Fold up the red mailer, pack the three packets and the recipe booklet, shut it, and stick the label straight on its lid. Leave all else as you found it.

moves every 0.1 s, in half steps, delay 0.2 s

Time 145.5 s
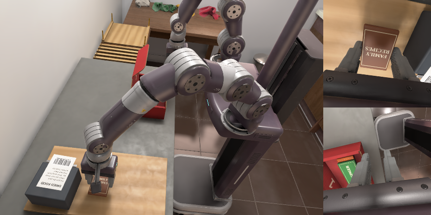C545 R540660470512599500599488494028e567542472 L474675329494600497401494508058e529576352

L538452566
L549480586
L554496593501500499500
L554500593
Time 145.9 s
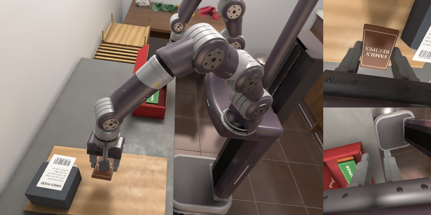C545 R540660470512599500599488494028e567542472 L478662337490599496401491508058e537563359

Re500500500 L554502593504500498500e523468544
L553502595
L553502595
L554502593
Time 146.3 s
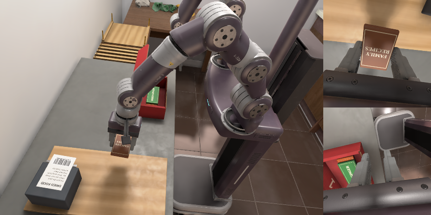C545 R540660471512599500599488494028e567542472 L489661357490599496401491508058e544555369

L554500593503498497500
L554500593
L552502592
L552502592503500500500
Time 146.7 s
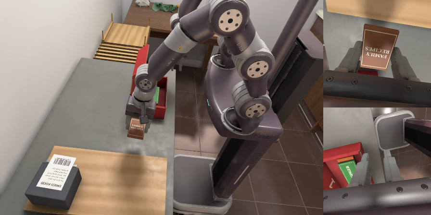C545 R540660471512599500599488494028e567542471 L500662378491600497401491507058e549550378

L551502593
L550500595504500498500
L539500598
L527498602
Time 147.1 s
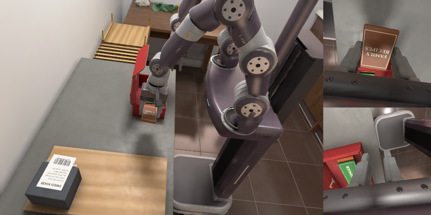C545 R540660471512599500599488494028e567542471 L511662398491600498401491507058e555548388

L516498605
L511496606504498498500
L508496606
L506498604
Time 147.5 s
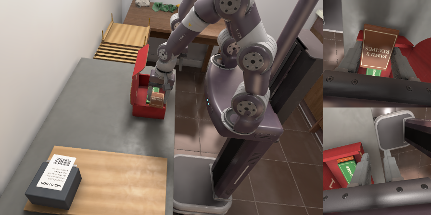C545 R540660471512599500599488494028e567542471 L517662419491600499401492507058e558549398

L506512596
L506526583
L506522551
hold
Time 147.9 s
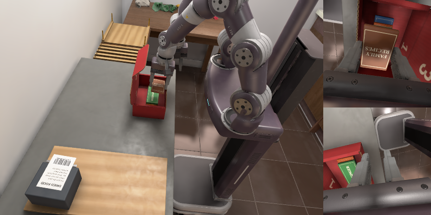C545 R540660471512599500599488494028e567542471 L518663441492600500400492506058e557554409

L501500501
hold
hold
hold
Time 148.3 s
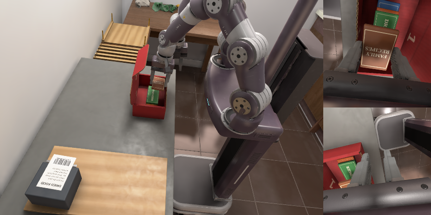C545 R540660471512599499599488494028e567542472 L519666448492600500400492506058e556557414

L484520500
L470544500
L476558500
L489560501
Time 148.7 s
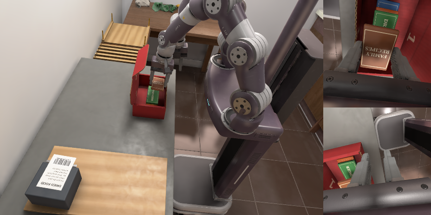C545 R540660471512599500599488494028e567542472 L517667448492600500400492506058e555558415

L497546500
L500528497
L500516497
L501510499
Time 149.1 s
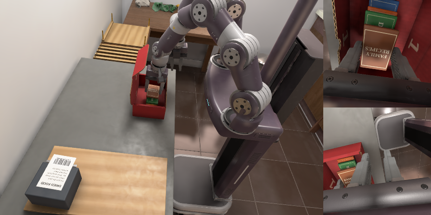C545 R540660471512599500599488494028e567542472 L514680448493600500400493506058e548566419

L501506499500500500496
L501504499500500500509
hold
hold
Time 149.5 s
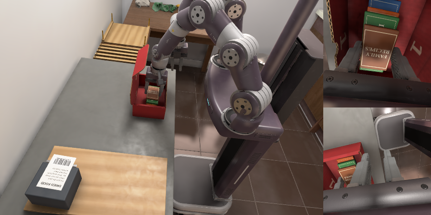C545 R540660471512599500599488494028e567542472 L514682448493600500400493506058e547568420

L501502499
hold
hold
L501502499499500501511
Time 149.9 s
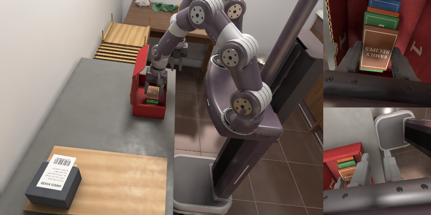C545 R540660471512599500599488494028e567542472 L514682448493600500400493506058e547568420

L501500499
L501496499
L501488499501500501500
L504462498
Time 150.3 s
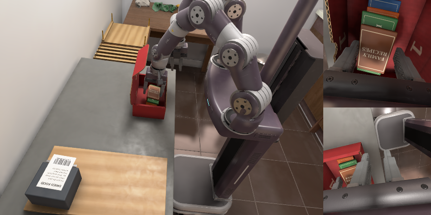C545 R540660471512599499599488494028e567542472 L513682448493600500400493506069e547568420

L510434498
L524424497
L535434488
L521460449
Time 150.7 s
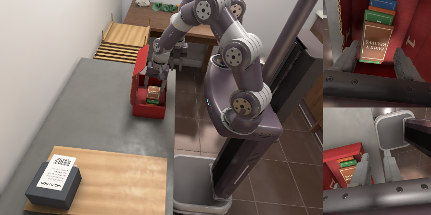C545 R540660471512599499599488494028e567542472 L515672448492600501400492506069e550563417

L500482409499500499497
L489492392
L487494387
L490492387500500500497
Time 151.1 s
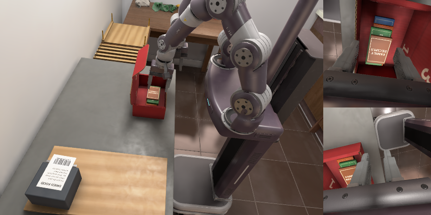C545 R540660471512599499599488494028e567542472 L517665436492600501400492506066e556554408

R501500493 L492492389503500500500
R488506462502500504500 L489492392507500501497
R471514427501500508497 L484494395511500499500
R466518409499498510500 L464494404511500499497
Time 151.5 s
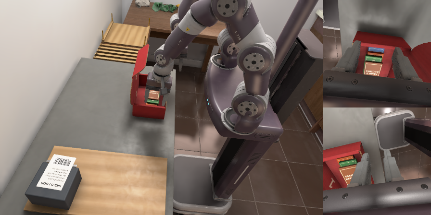C545 R539660469512599500599488494028e567542471 L514664412493600504400492506060e556550395

R465520407499498510500 L440492423513500501500
R466520409499500510500 L417492455514502499497
R466522414498500511500 L399492488513502501500
R476528439498500509500 L390492504513500501497
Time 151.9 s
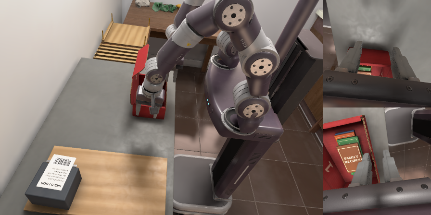C545 R532665450505600501600495495025e561545462 L504662394493599514400492505054e553550382

R488532465498500506500 L393490512513500501500
R496520483 L413490541514502502497
L439492569514500502500
L471496575509500502497
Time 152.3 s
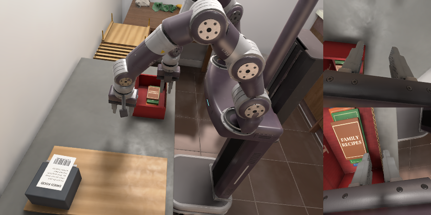C545 R527671439500600501600500495025e556550453 L481660395494597524400492506048e539558379

L495496563504500501500
L505496537
hold
L501500501
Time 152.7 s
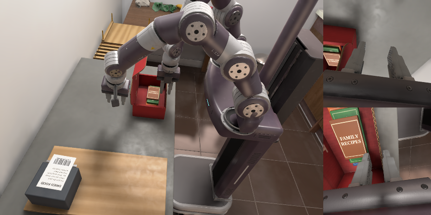C545 R527671438500600500600500495025e556551452 L476660409494595529400492506045e535562384

hold
R501504501
R501520501 L504498501
R503536500500500500495 L506498500
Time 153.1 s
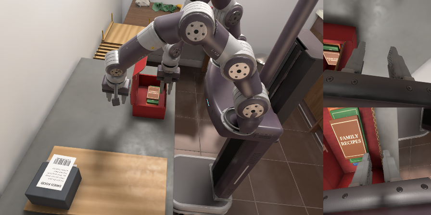C545 R527671438500600500600500495025e556551452 L476660409494595530400492506045e535563385

R501534499 L506498500
R500522500499500501480 L506498500
R501510501 L507498501
L510498501
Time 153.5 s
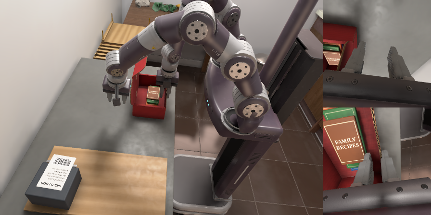C545 R527678438500600500600500495005e551555450 L477660409494595530400492506045e535562385

R501504501 L527498494503500500500
L549496490508502499500
L561494503517502499500
L561494522525502498500
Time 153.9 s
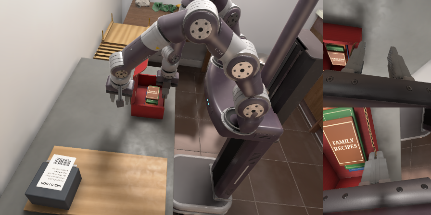C545 R527678438500600500600500494002e551555449 L481660408494595531401492505045e537561384

R500504500500500500500 L549496544528502498500
L538498560530504497500
L522498562527504497500
L507496552522502496497
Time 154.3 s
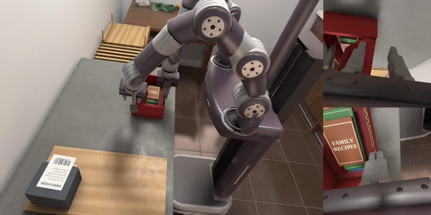C545 R528678438500600500600500494002e551555450 L492659414494588548401490505045e542557382

L499498534513500498500
L497500516506500500482
L495500506
L493498499500500500497
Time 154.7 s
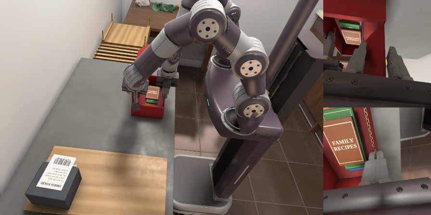C545 R527678438500600500600500494002e550555450 L493659423496581558401491506028e540560383

hold
hold
L500500500
L500500500501500501490
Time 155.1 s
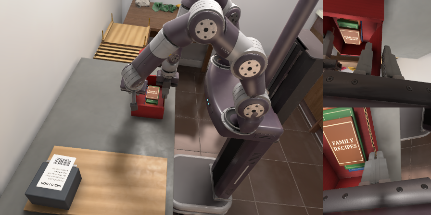C545 R527678438500600500600500494002e550556450 L492659423497581559401492506022e539560383

L500500500501500501490
L501500499500498500494
hold
hold
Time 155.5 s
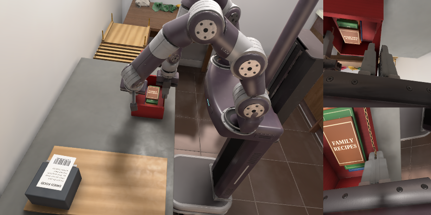C545 R527678438500600500600500494002e550556450 L492659423497580559401491506012e539560383

hold
L500498500499500501500
hold
hold
L503498500499500501529
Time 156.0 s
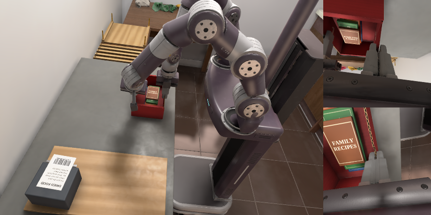C545 R527678438500600500600500494002e550556450 L492659423497581559401492506007e539560383

R501504501500500500520 L507498495494500500540
R501502501 L510498477487498502537
R500494500 L513498458479498503500
R501464499 L514498443466498502500
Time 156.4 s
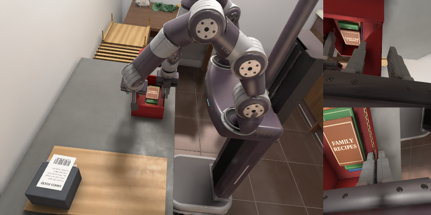C545 R527678438501600500600499494021e550556450 L493659422497582557401492506050e540560383

R502442507 L517498438460496502500
R498452544 L547502462467498501500
R491474583500500500503 L580510491477500499496
R485486602 L595514507480500498500
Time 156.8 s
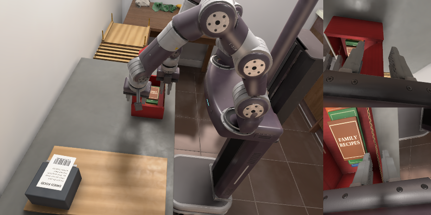C545 R527670440500600500600500495022e555551452 L496659410494593536401491506050e545555383

R485490604500500500507 L596514513481498497494
R488490604 L582512528483500495500
R486488603501500501507 L565512550483500495494
R485488602497500503500 L544510571484500497500
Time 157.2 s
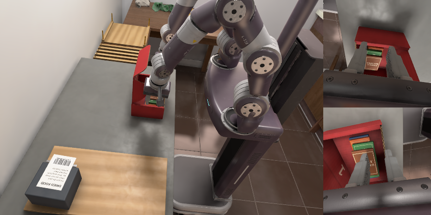C545 R524667461500600499600500495032e556548465 L515662412495597523400494506040e556549387

R485488602492500503507 L529508585484500497494
R481488600489500504500 L521508591486500495500
R475488595490500505500 L518508591486500495496
R452488578489500506500 L520510589484498497500
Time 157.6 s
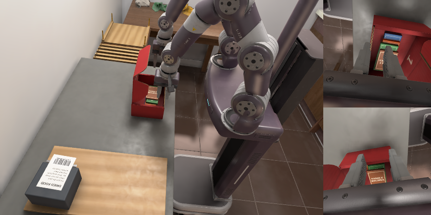C545 R520665483498600494600501495046e557548478 L524665428498599510400497506028e558549398

R428488557489500506500 L521512585486498498500
R410490532489500504500 L515520561
R399490515489498504500 L508526536
R395490504489500506500 L504518514
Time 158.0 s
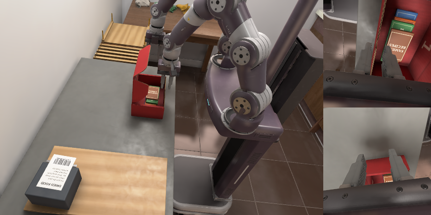C545 R507662498495599485600504494046e553551489 L528667447499600499400500506024e558555413

R401490495488500508500 L503506503
R420492464488500508500
R442494436489500506500
R469496430493500505500
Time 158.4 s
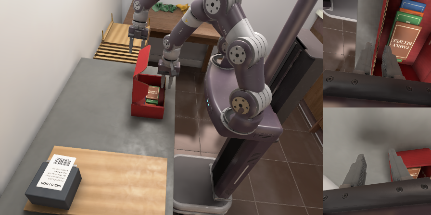C545 R486661498492597475600507495046e543561493 L528671450500600500400500506024e557558417

R491498441
R501498466
hold
hold
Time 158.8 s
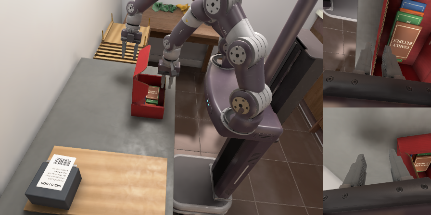C545 R480660485490595472600508495046e539563488 L528671450500600500400500506024e557558417

R501498499
hold
hold
R501496496 L501498496
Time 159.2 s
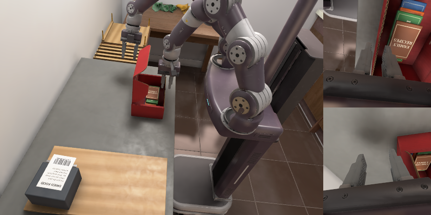C545 R480660485490595471599509495046e539563487 L528671450500600500400500506024e557558417

R501496496 L502498494
hold
R503498497
hold
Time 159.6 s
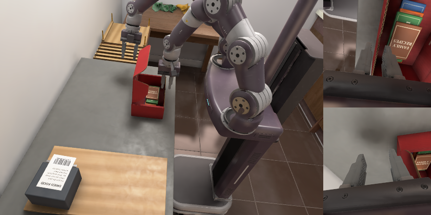C545 R480660485490595471599509495046e539563487 L528671449500600500400500506024e557558417

hold
L497520500
L492538501500502500496
L493536499
R503498500 L499522499500500500480
L503510497
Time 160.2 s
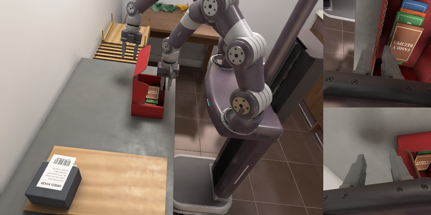C545 R480660484490595471599509495046e539563487 L527675450500600500400500506020e555561419

R506496500
R526498504497500500500
R550498504492500501500
R560496486483500501500
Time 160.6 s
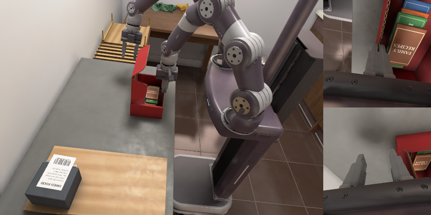C545 R480660485490595471599509495046e539562487 L527677450500600499400500506002e554563420

R558494468475498502500
R545494449470496500500
R530496436469496499500
R513498434473498500500
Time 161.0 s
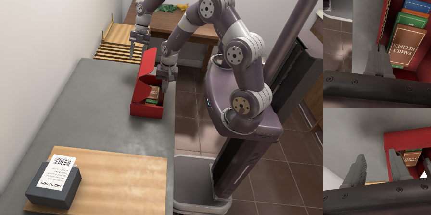C545 R491660483489591461599510494046e545558490 L527677450500600499400500506002e554563420

R501496445477498501496
R496496465
R493498483494500500482
R491500495
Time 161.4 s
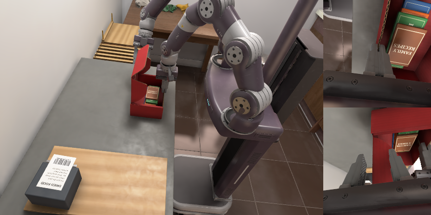C545 R495659471489582444599509494042e544559489 L527677450500600499400500506002e554563420

R492500501
hold
hold
R500500500500502500490
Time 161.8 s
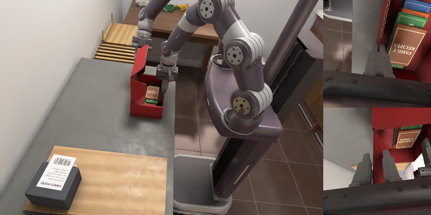C545 R493659469490580441599509494024e542560489 L527677450500600500400500506002e554563420

R500500500500502500490
R500498497500500500493
R500498497
R500498497501500501497
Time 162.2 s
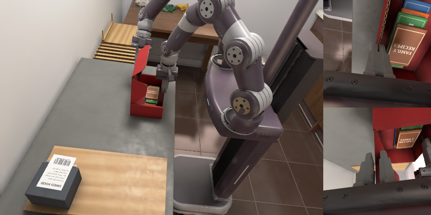C545 R493659469489580441599509494015e542561490 L527677450500600500400500506002e554563420

hold
hold
hold
R501498499503502503530
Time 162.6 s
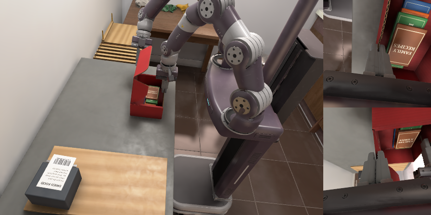C545 R493659469491581441600508495006e542561489 L527677450500600500400500506002e554563420

R503498503506504502540 L503504497500500500520
R510498519513504501532 L503502497
R518498540521502500500 L501494499
R520498555533502499500 L503464500
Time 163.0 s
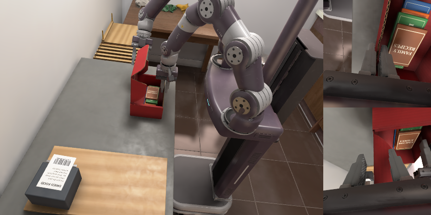C545 R493660470490582444599509494050e543560489 L527678450500600499400500506022e553563420

R519490560540504498500 L502442491503500500500
R512450540528502498500 L500456457514500499500
R505408515513502501500 L498484421528500498500
R502390504510502504500 L495496403534500498500
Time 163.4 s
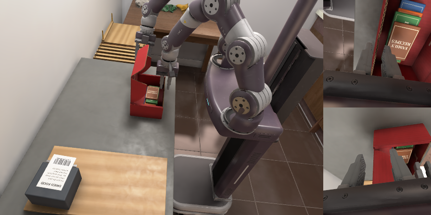C545 R497658482489593464599509494050e548555488 L527670449500600502400500506022e556559417

R499386504516502509500 L495496400534500498526
R499386504522504511500 L493496403534500498500
R497394497523504513500 L486498410531500498537
R489424464522504514500 L459502434523502499500e465518443
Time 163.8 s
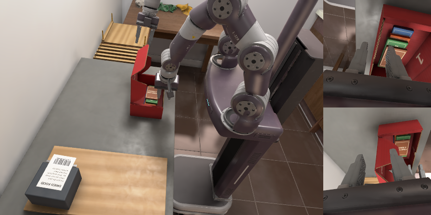C545 R497634484484595474599515493050e561545483 L525669428502596526400500506048e555553399

R481462427522504514500 L431508463513502501520e446526468
R473492407522504514500 L427510486e448526489
R474508402521504516500 L442508499500500500500
R484510419516504512500 L469510505
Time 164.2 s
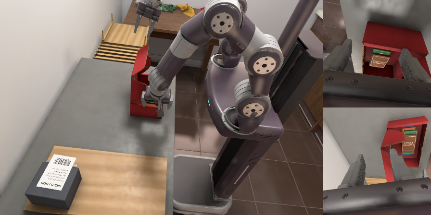C545 R494621473473596491596526493050e573540475 L515670415502591541400500506094e549556386

R491506441510502509500 L492514503
R498502469 L503514503
L502512504
R501500501 L502512504
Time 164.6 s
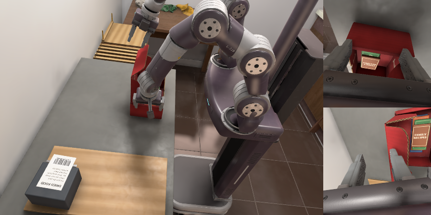C545 R490623457466594502594534494050e572540468 L509673415503591540400500506094e543560386

L502514504
hold
hold
hold
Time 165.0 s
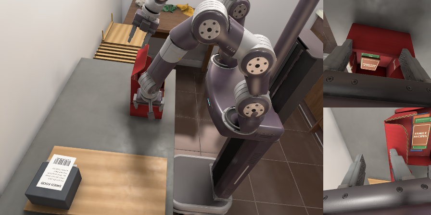C545 R490623457465594502594535494050e572540467 L509674416502591541400499506094e542561386

hold
R499500501
R498502506
hold
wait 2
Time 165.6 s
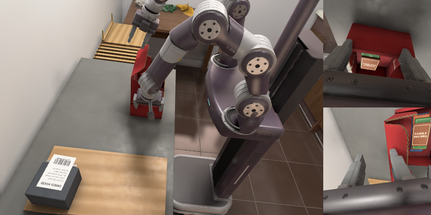C545 R490623457465594502594535494050e572540468 L509674416502591541400499506094e542561386

R508510497500502500500
R519522493
R532532494
R541542496
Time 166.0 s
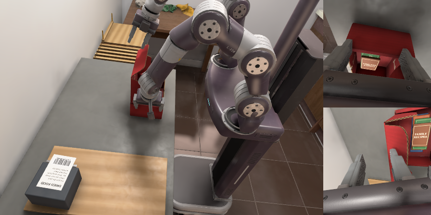C545 R491624457466594502594534494050e572540468 L509674416502591541400499506094e542561386

R540548498500500497500
R534552498500500494500
R530554500499500492500
R527554500499500492500
